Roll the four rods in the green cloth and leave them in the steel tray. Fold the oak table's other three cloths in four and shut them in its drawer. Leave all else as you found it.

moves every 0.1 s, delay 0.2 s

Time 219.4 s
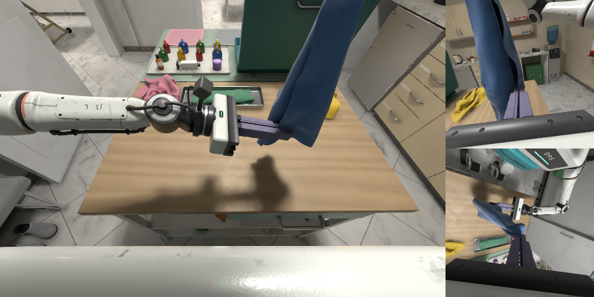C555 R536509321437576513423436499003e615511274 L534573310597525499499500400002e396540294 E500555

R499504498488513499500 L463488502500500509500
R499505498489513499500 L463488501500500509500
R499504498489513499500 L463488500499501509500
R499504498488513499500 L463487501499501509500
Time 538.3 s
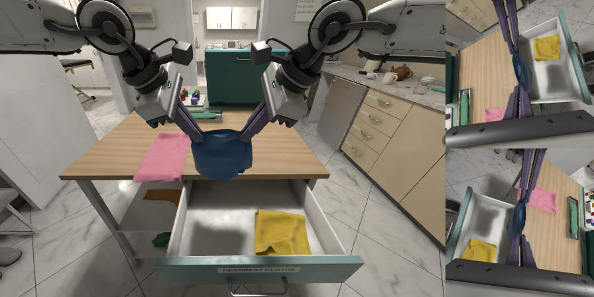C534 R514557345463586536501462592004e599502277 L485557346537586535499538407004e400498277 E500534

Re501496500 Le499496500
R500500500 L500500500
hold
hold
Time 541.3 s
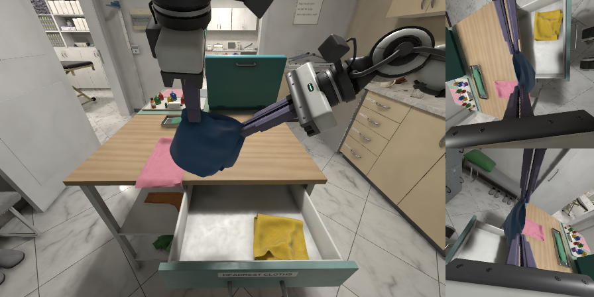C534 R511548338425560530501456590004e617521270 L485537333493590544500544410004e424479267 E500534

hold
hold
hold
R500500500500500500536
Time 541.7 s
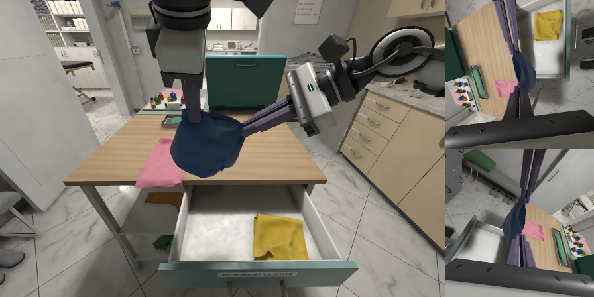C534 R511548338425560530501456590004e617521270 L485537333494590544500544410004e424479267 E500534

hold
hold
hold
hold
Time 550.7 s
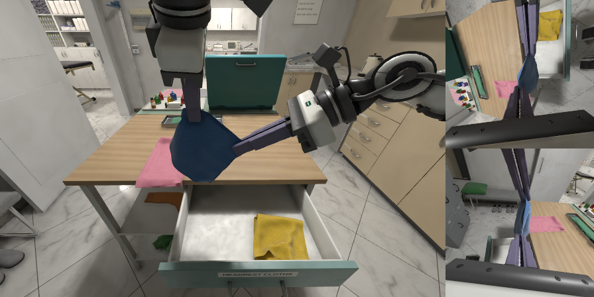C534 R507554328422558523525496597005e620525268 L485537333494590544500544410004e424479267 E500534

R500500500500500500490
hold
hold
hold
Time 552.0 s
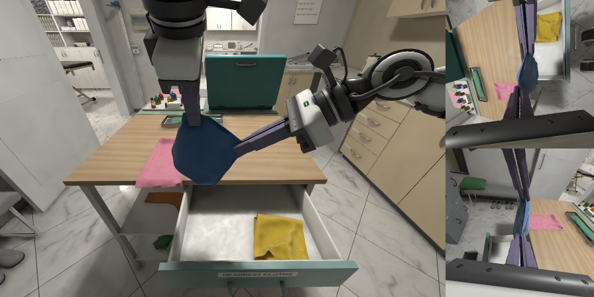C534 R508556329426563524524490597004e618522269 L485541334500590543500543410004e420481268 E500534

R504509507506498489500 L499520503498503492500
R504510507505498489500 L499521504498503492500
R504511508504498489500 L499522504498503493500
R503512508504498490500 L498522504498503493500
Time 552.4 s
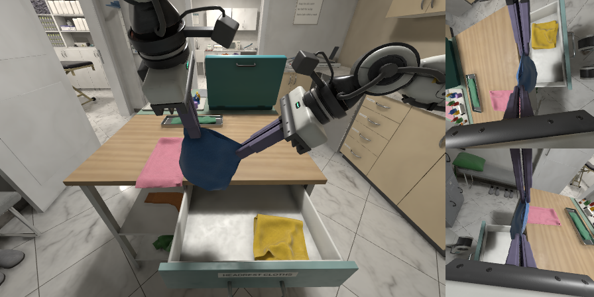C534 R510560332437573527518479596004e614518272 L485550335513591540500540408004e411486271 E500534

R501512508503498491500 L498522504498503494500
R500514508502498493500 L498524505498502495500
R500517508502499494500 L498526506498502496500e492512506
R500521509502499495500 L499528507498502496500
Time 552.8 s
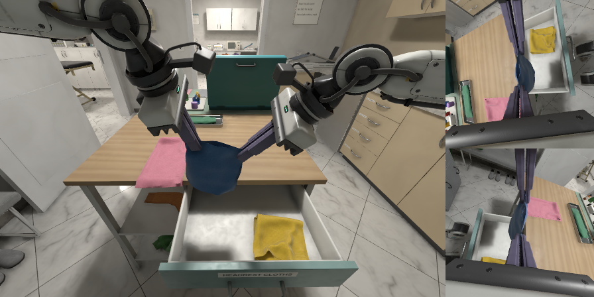C534 R511566336447580529511473596004e610516275 L484561337522591536500537407004e404493275 E500534

R499523510501499495500 L498529508499501496500
R498526510501499495500 L497531509499501496500
R498527510501499495500 L497532510498501496500
R498529511501499495500e488504511 L497532510498501497500
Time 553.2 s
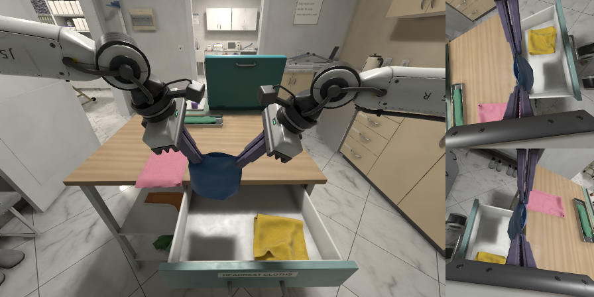C534 R510576340453583529508471595004e606517280 L483573341529590533500535406004e401500278 E500534

R498529511501498496500e488504510 L497532510499501497500
R498528510501499496500 L497531509499501497500
R498526510501499496500 L498529509499501497500
R498524509500499497500 L498527509499501497500e500514508
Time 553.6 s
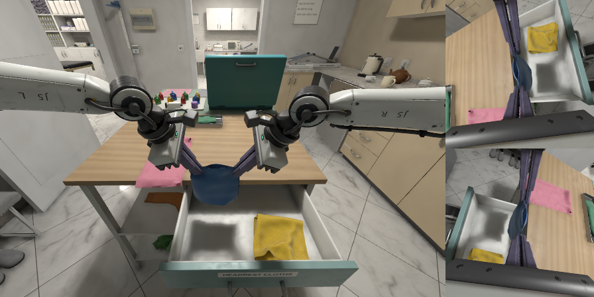C534 R510589345458586529504470595004e600519285 L482588345533589531499533405004e400508283 E500534

R499523508500499498500 L498524508499501498500
R499518506501499498500 L499520506499501498500
R499514505501500498500 L498516505
R499508503500500498500 L498508503
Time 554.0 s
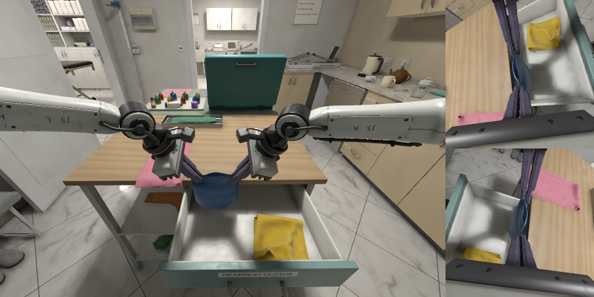C534 R509599348461587529501469595004e596523288 L481598349537588528499531405004e399514286 E500534

hold
hold
hold
hold
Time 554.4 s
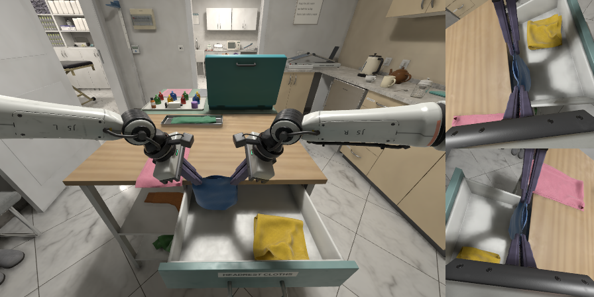C534 R509601349463588529500469595004e595524289 L481601349538588528499531405004e399516287 E500534

hold
hold
hold
hold
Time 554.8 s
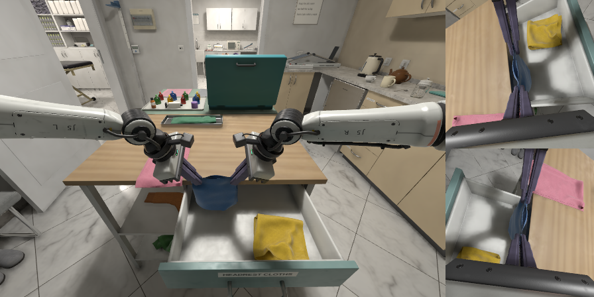C534 R509601349462588529500469595004e595524289 L481601349538588528499531405004e399516287 E500534

hold
hold
hold
hold
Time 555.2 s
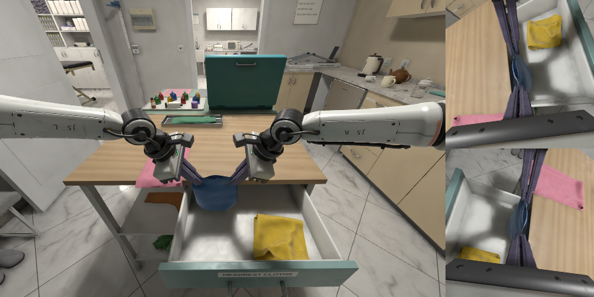C534 R509601349462588529500469595004e595524289 L481601349538588528499531405004e399516287 E500534

hold
R500508499 L500508500
R500515499 L500516499
R500519499 L501519499
R500519498 L501518498
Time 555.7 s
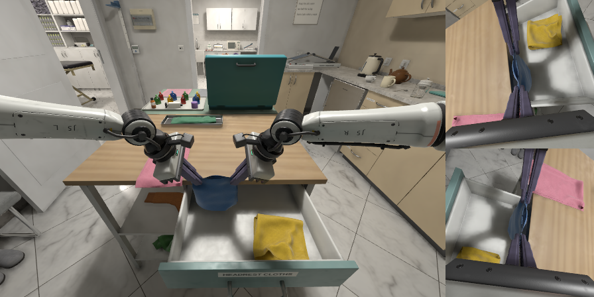C534 R509603349463588529501469595004e595525290 L481603349537588528499531405004e400517288 E500534

R500516495 L500516495
R500512492 L500513491e496506500
R500510488 L500510488e493509499
R500509485499500500500 L500509485499500500500
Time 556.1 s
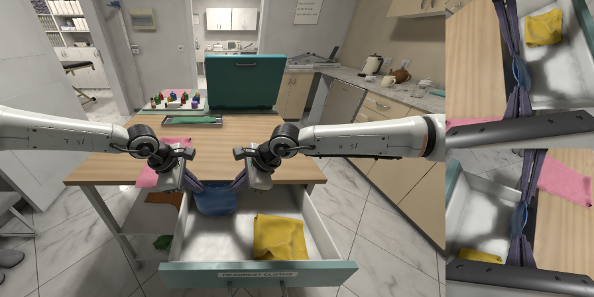C534 R509610347463588529500469595004e595528290 L481611348538588528499531405004e400520289 E500534

R501509483 L500509483498500500500
R501510483499500500500 L500510483e494506498
R500512483498500500500 L500512483498500500500e491512498
R500514483 L500514483497500500500
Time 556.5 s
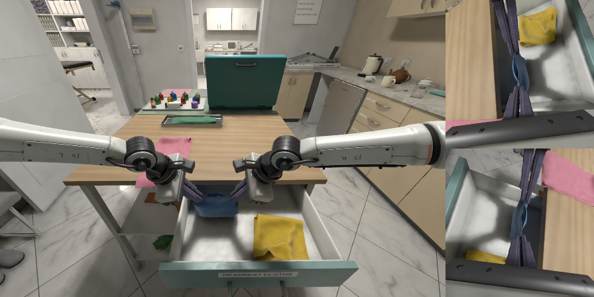C534 R509615341463588528501470595004e597529289 L481615341538589527499530405004e397523288 E500534

R500516483497500499500e499502501 L500516484497500500500
R500517483496500499500e498504502 L500518483497500501500
R500518483496500499500e498504502 L500518483497500501500
R500519483497500499500 L500518482496500501500e499512502
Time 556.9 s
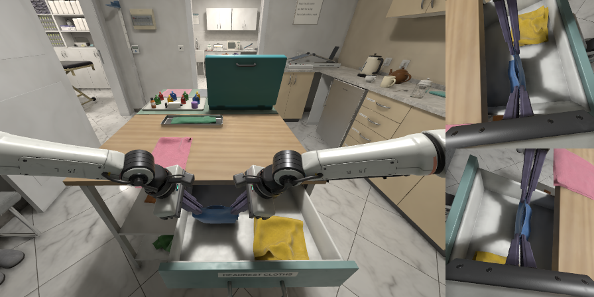C534 R509621333463590525501474597004e597530290 L481621334537590524499526403004e396526288 E500534

R500520483496500499500 L500520482495500501500e497519502
R500521482495500499500 L500521483495500501500e500516503
R500520483495500499500 L500520483496499501500e502512503
R500518484496500499500 L500518484496500501500
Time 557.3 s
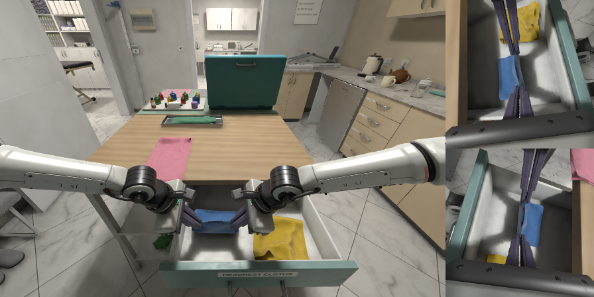C534 R509630326464591519501480598004e595533291 L481630326536592519499520402004e396533289 E500534

R500515486496500499500 L500515486495500501500
R500512488496500500500 L500512488495500500500
R500509490496500500500 L500509490496500500500
R500506492497500500500 L500506492
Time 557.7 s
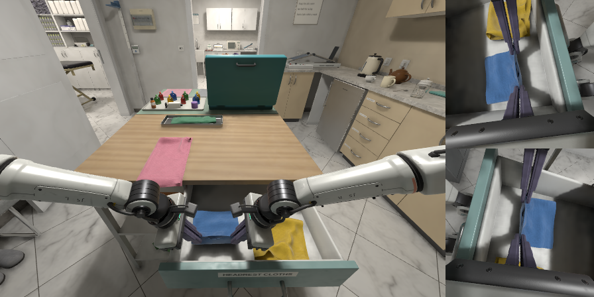C534 R509637319466593513501486599004e594537292 L481637319534593513499514401004e396536290 E500534

R500503496 L500504495498500500500
hold
hold
hold
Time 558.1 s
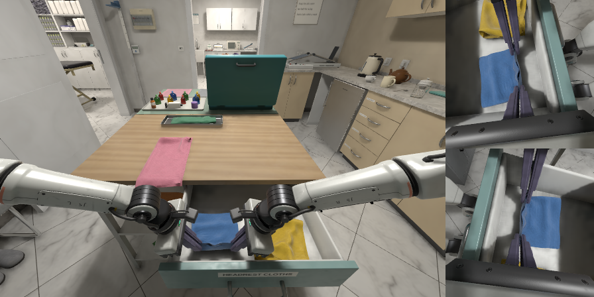C534 R508640316465593510501489599004e594538292 L481639317535593510499511401004e396537291 E500534

hold
R500500500500500500532 L500502499500500500532
hold
hold
hold
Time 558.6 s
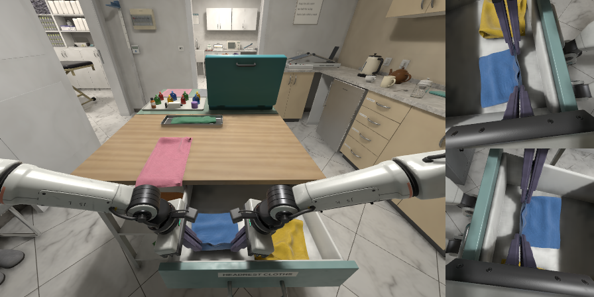C534 R509640316465593510501489599004e594538292 L481639317535593510499511401006e396537291 E500534

hold
hold
hold
hold
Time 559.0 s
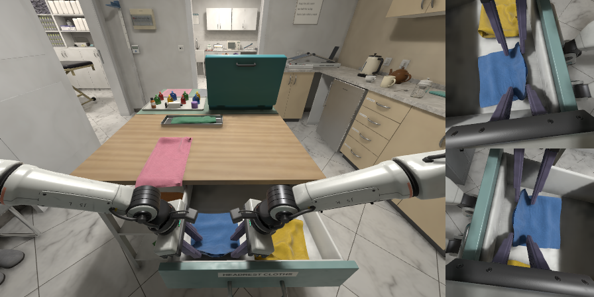C534 R509640316465593510501489599036e594538292 L481640316535593510499510401036e396537291 E500534

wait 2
R501495499 L499495499
R503489497 L498489498
R504485496 L497485497
R504483497 L496483496
R504482497 L496482496
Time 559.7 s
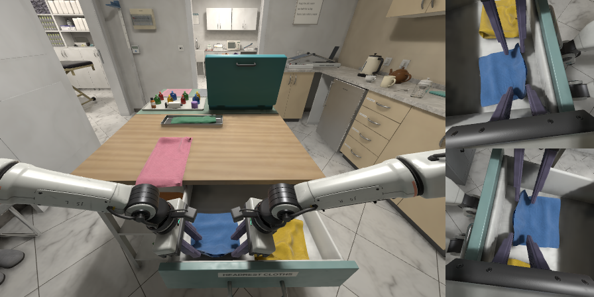C534 R509636315465593510501489599036e596536291 L480637316535593510499511401036e394535289 E500534

R504481498499500500503 L495480498
R504479500499501499500 L494478500501500500500e494485492
R504478502499503499505 L492475501502500500503e491484489
R504476503499506499500 L490472503504500500500
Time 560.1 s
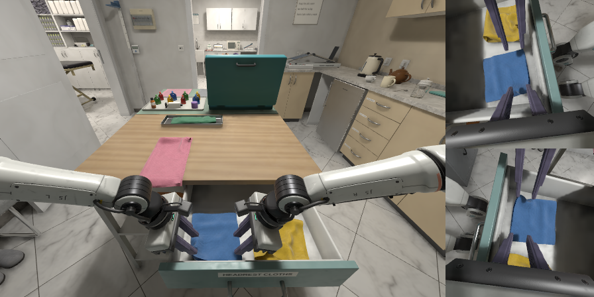C534 R511628314465593510501490599036e599531288 L478628315535593510500511401036e391530286 E500534

R504474505499508498507e502482495 L487469504506500500505
R504473507498511498500e498480496 L485467506508500501500
R504473507498513498503 L484465507509500501507
R504474508498515497500 L483465508509500500500
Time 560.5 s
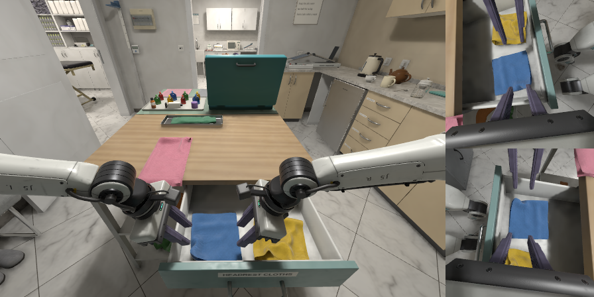C534 R513617316469594512511491599043e600524286 L473615316535592517500519402040e384524278 E500534

R503476508498515497503 L481466508509500500500
R502480508498515498500 L481469509509500500500
R502485508498516499503 L482471509509500500500
R500489507499516499500 L482474509509500501500
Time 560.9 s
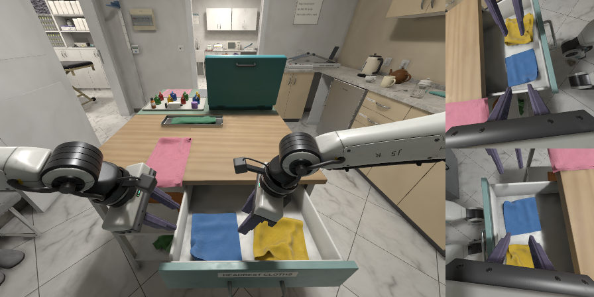C534 R515606319475596515533494594049e598517285 L465600320535589530500533405043e375522266 E500534

R498492507499515498504 L482477509509500500503e488503477
R496494506498516499500 L481479509508500500500e488504477
R494495506498517500503 L480479509507500500504
R492497506499517500500 L480480510508500500500
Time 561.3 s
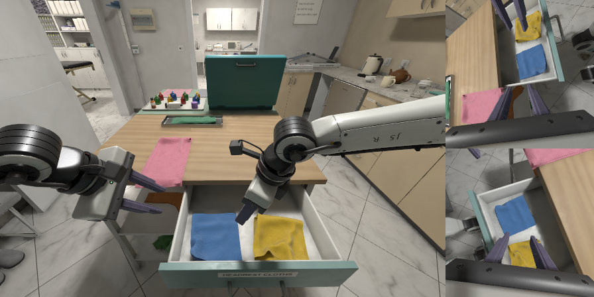C534 R514601323481596518555495584056e594513286 L457588324535583542500545411043e369524255 E500534

R490497505499518500503 L479482511508500500500
R489497505499518500500e479489503 L480483511507500500500
R489497505500518500503e478489503 L480483511507500500500
R488497505500518500500 L480484511508500500500
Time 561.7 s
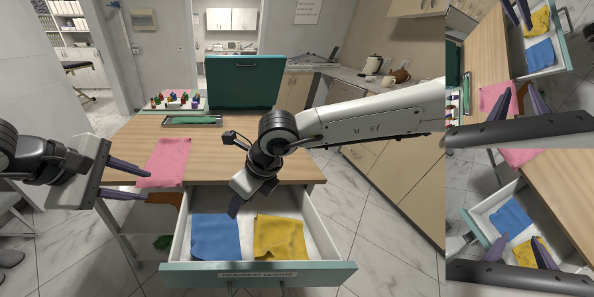C534 R511600325486597520576497565062e586509288 L448580328535578552500555417047e364529246 E500534

R487498505500518501504 L480484511508501499500
R486498505500518501500 L480484511507501499500
R486498504500518501504 L480485511507500500500
R486498504500517501500 L481486511507500500500
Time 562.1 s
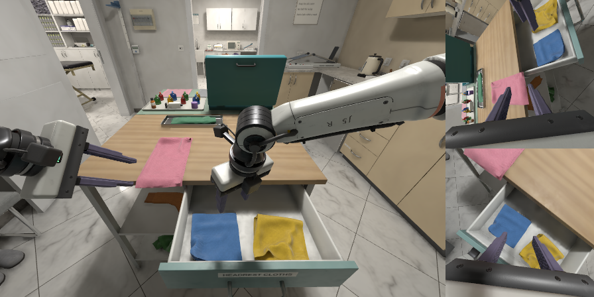C534 R505599327492597523591498542069e576507290 L439572333537571560499565424047e362535239 E500534

R486498504501517501503 L482487510507500499503
R487498504501516501500 L483487509506500499500
R489498503501514501504 L484489509505500500500
R491499503501511501500 L487491508505500500500
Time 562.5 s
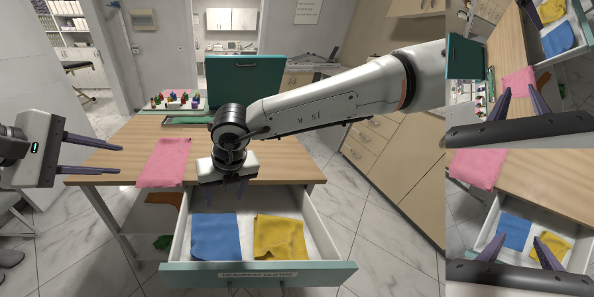C534 R499598329497597525599499516076e567505291 L431566338538564567500572431047e361539234 E500534

R493499503501509501500 L489492506504500500500
R496499501500506501500 L494495503
R499500500
hold
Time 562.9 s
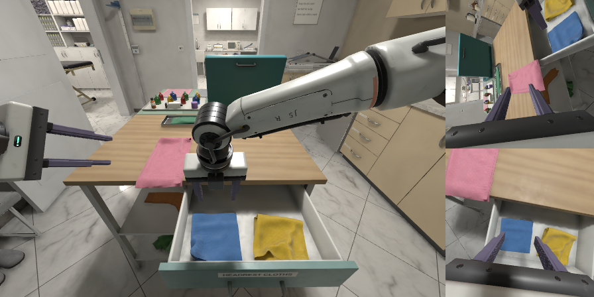C534 R495597330500596527600500500080e562505291 L425562341538560571500577436050e361541232 E500534

hold
hold
R500504500e498501498 L500503500e500504499
R500510500e498507498 L500510500e500511499
R500516500e500516499 L500516500e500517499
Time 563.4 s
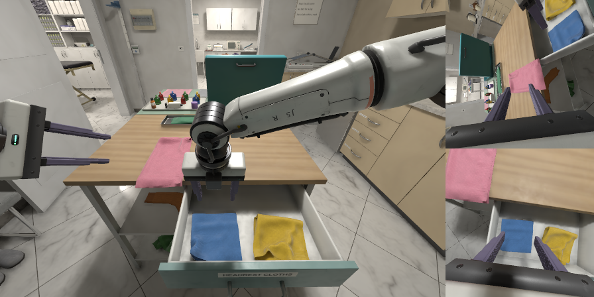C534 R495597330500597526600500499080e562505291 L425562341538560571500577436050e361541232 E500534

R500521501e500521500 L500521500e500521499
R500525500e500523501 L500526500e500523499
R500526500e499524502 L500527500e500523498
R500523500e500522501 L500523500e500521499
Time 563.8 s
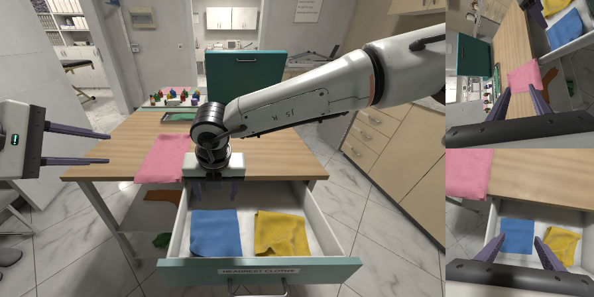C534 R495598330500597526600500499080e561506291 L425563341538560571500577436050e361542232 E500534

R500520500e500520500 L500520500e500520500
R500519500e500519500 L500519500e500520500
R500519500e500519500 L500519500e500520500
R500519500e500520500 L500519500e500520500
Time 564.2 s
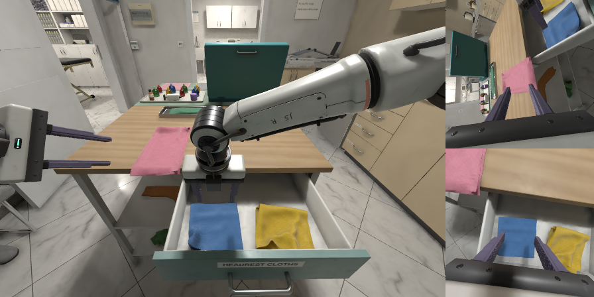C534 R495599330500596526600500499080e561506291 L425564341538560571500577436050e361542232 E500534

R500520500e500520500 L500520500e500520500
R500519500e500520500 L500519500e500520500
R500520500e500520500 L500520500e500521499
R500519500e500520500 L500519500e500520500
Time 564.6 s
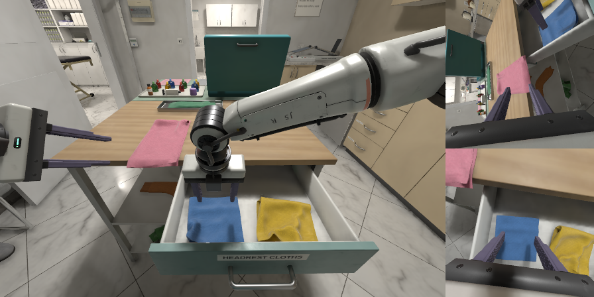C534 R495599330500596526600500499080e561506291 L425564341538560571500577436050e361542232 E500534

R500515500e501518499 L500515500e500519501
R500508500e501511498 L500508500e500512501
Re501503499
hold
